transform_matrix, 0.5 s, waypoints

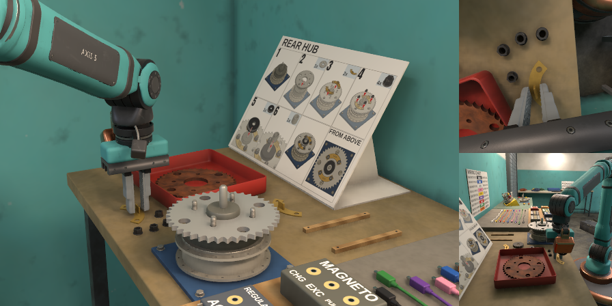R 476 405 17, 0 0 -100, -100 0 0, 16. Base. Camera 180 -513 438, 44 84 -32, 89 -46 0
matrix: 0.001 -1.000 0.002 0.476 -1.000 -0.001 -0.004 0.405 0.004 -0.002 -1.000 0.017; gripper: 0.016
base: 0.000 0.000 0.000

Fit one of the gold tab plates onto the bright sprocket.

matrix: 0.001 -1.000 0.002 0.475 -1.000 -0.001 -0.003 0.406 0.003 -0.002 -1.000 0.016; gripper: 0.001
